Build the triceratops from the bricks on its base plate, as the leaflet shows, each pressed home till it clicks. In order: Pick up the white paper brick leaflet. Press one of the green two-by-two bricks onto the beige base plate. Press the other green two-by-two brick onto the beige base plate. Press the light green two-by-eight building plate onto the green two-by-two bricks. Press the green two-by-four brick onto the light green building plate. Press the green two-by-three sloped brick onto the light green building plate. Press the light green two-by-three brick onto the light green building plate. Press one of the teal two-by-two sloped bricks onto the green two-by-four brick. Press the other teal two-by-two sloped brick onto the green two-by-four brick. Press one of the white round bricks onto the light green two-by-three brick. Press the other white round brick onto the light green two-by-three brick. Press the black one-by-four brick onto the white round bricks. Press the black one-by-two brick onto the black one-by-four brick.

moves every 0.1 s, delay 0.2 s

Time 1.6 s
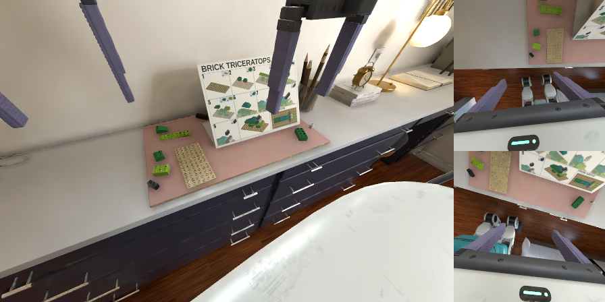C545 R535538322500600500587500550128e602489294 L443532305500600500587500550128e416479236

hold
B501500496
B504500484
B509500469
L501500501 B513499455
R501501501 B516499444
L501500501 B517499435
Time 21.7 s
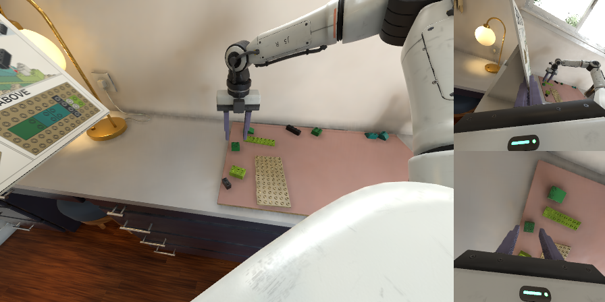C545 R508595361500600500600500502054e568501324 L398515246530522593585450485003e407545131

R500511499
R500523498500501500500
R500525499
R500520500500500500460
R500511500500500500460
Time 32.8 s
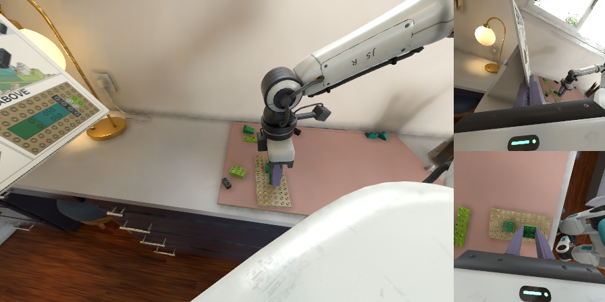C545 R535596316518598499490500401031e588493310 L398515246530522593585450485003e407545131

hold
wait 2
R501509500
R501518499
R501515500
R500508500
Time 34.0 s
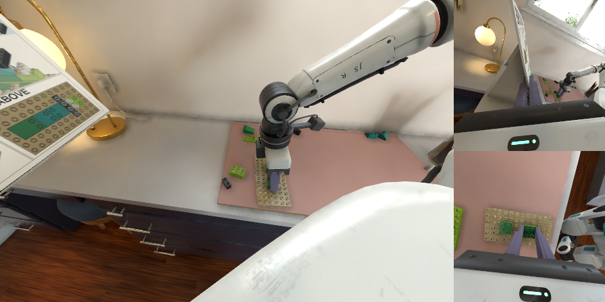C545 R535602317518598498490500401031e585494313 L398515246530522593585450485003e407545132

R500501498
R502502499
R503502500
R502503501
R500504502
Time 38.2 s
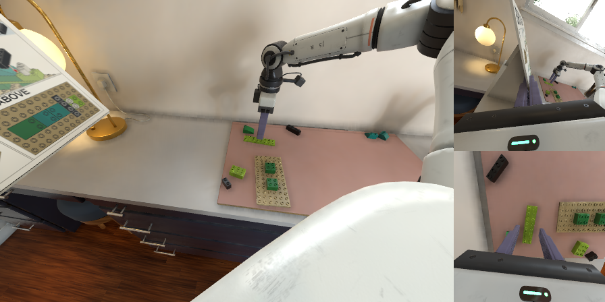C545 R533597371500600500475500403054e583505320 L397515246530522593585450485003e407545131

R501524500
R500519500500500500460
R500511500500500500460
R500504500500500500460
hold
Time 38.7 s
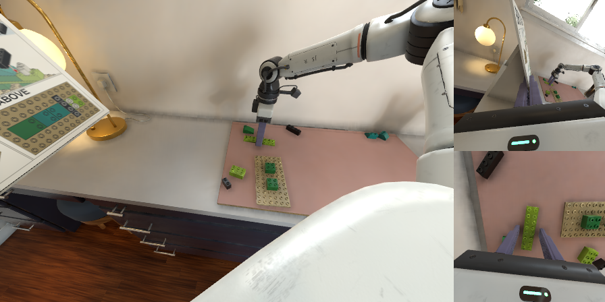C545 R533607371500600500475500403054e582508323 L398515246530522593585450485003e407545131

R500499500500500500461
hold
R500498500
R500488500
R500476499
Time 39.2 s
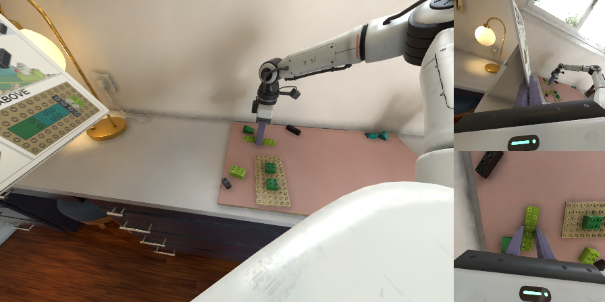C545 R533607371500600500475500403031e581508323 L398515246530522593585450485003e407545131

R501473495500496500500
R501476490500490500500
R501486481500480500500
R501495472499470500500
R502499468499465500500
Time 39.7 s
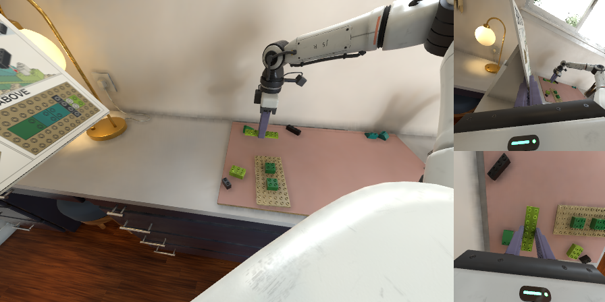C545 R533595368500600501486501401031e585504319 L398515246530522593585450485003e407545131

R502499467500465500500e522508491
R502499467500465500500
R502500467499465500500
R502500466499465499500
R502500467499465499500
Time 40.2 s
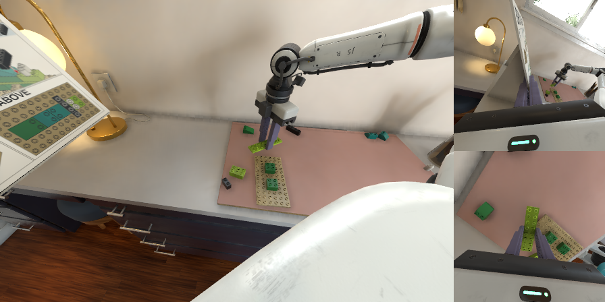C545 R534595350500600501550501413031e596507314 L398515246530522593585450485003e407545131

R502500467499465500500
R501500467499465500500
R501501470499466500500
R501502475499469500500
R501506481499479500500e507510498
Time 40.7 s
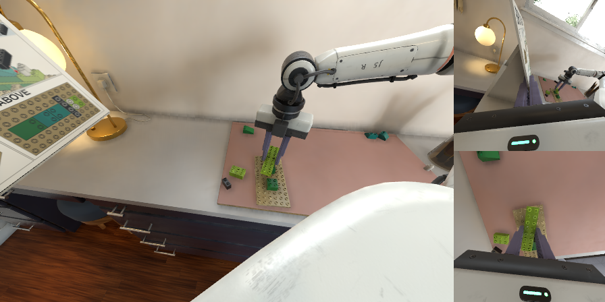C545 R535595332500600500593500464031e604511309 L397515246530522593585450485003e407545131

R501509488500490500500
R501506494
hold
R500500500
hold
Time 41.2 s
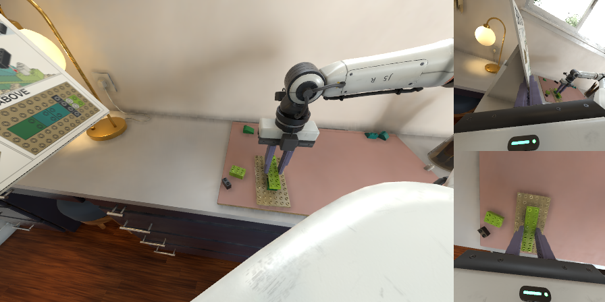C545 R535597324500600500600500490031e607515308 L397515246530522593585450485003e407545131

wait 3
R500503499
R500505499
R500506499
R500505500
R500503501
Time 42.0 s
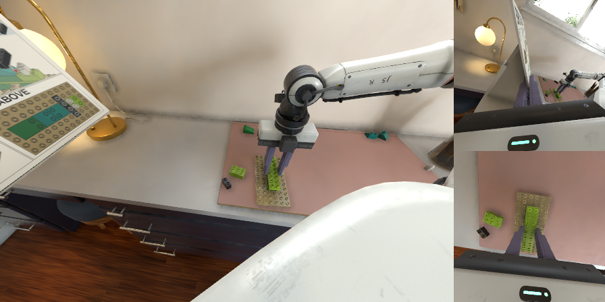C545 R535599324500600500599500490031e607515308 L398515246530522593585450485003e407545131

hold
R499501500
hold
R499501499
R501501498
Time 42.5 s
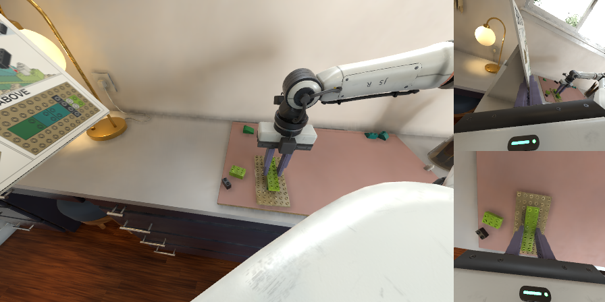C545 R535600324500600500599500490031e606515309 L398515246530522593585450485003e407545131

R502502499
R502502500
R501503501
R500504502
R500507501
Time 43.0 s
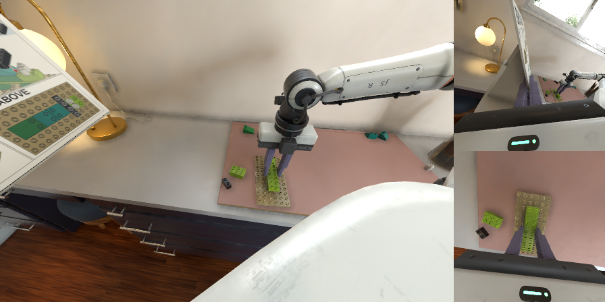C545 R535600324499600500599501490031e607515308 L398515246530522593585450485003e407545132

R500511500
R501515500
R501516500
hold
R501516500
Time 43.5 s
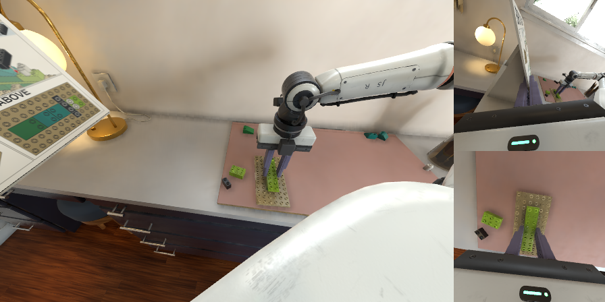C545 R535601325500600500599500490031e606515310 L398515246530522593585450485003e407545132

hold
hold
R501509500
R501502500499500500510
R500501500499500500509
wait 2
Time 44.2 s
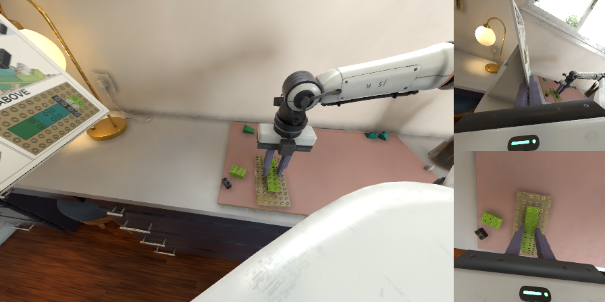C545 R535601324500600501599500490031e606515309 L398515246530522593585450485003e407545132

hold
hold
R501497500
R502487500
R503479499
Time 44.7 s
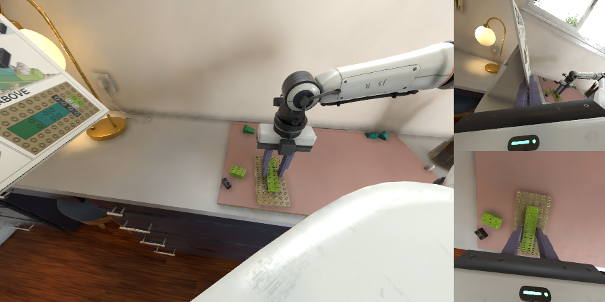C545 R535601324500600500599500490040e606514309 L397515246530522593585450485003e407545132

R502485499e503493494
Re497482495
R500500500e493476495
Re491474494
Re489473493
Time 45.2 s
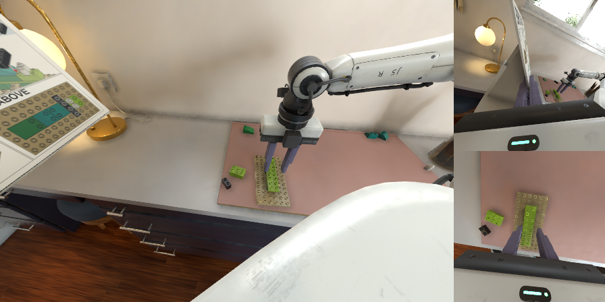C545 R536595324500600500599500490040e607511306 L398515246530522593585450485003e407545131

R502500500500501500514e490474492
R513498498500512500500e504487485
R525496495500525500500e522502477
R534497493500533500500e529508470
R539499492500535500500e526502462
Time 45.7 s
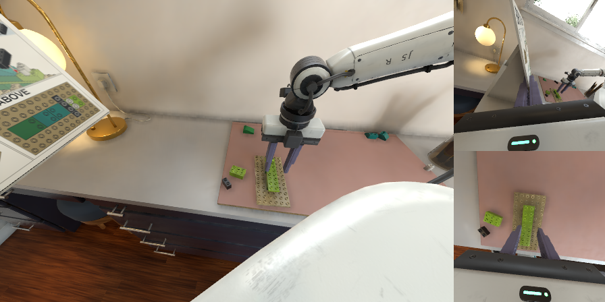C545 R537595324500600500599500487044e604499301 L398515246530522593585450485003e407545131

R540500491500536500500e520495457
R540500492500536499500
R541500492499536499500
R541500492499536499500
R541500492500536499500
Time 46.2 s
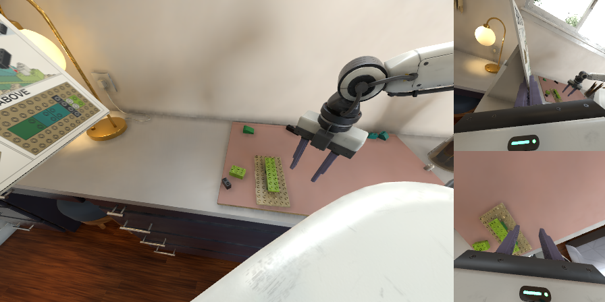C545 R556594320499600500572501430054e616498280 L397515246530522593585450485003e407545131

R541499492500535499500e501494464
R540499492500535499500e509509465
R540500492500535499500e512517467
R540500492499535499500e510518469
R540500492499536499500e506515471
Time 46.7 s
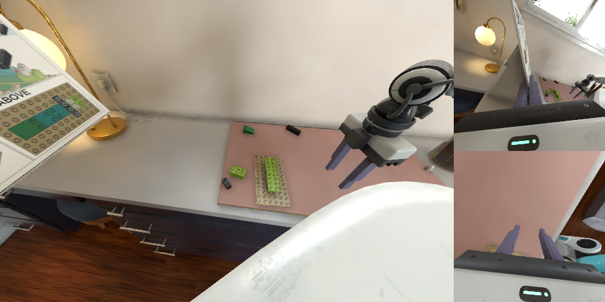C545 R581593315499600500504500400054e618494257 L397515246530522593585450485003e407545131

R540500492500536499500e502511475
R540500492500535499500e498502478
R540500492500535499500e494495484
R540500492500535499500e493493488
R540500492500535499500e497501488
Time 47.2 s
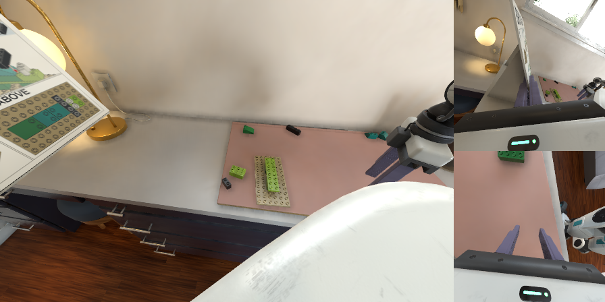C545 R602594310499600500439500421054e620500242 L397515246530522593585450485003e407545131

R539500492500535499500e504515486
R539500492500535500500e508525485
R540500492500536500500e508527487
R540500492499536499500e506520492
R540500493499535499500e503509497
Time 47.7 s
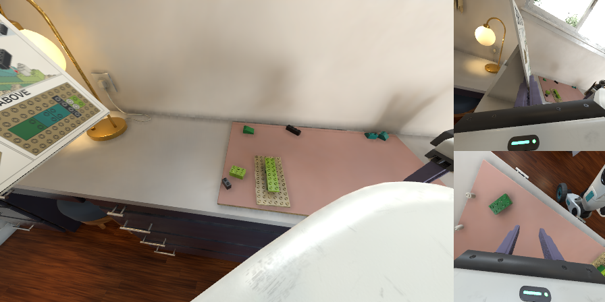C545 R622594306500600500405500470054e620505233 L397515246530522593585450485003e407545131

R536500493500534499500e500500501
R532501494500532499500e500498502
R525503495500523499500
R517506497500512499500
R508504499
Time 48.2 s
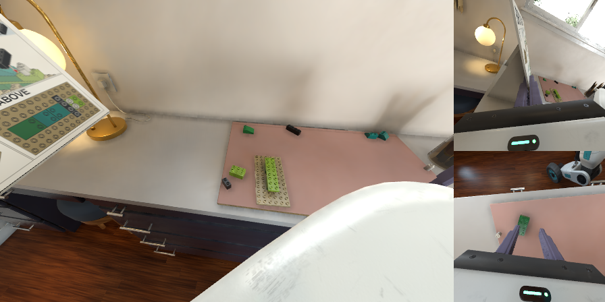C545 R645594302499600500409500542054e622510232 L398515246530522593585450485003e407545131

R502501500
R500500500500500500500
hold
hold
hold
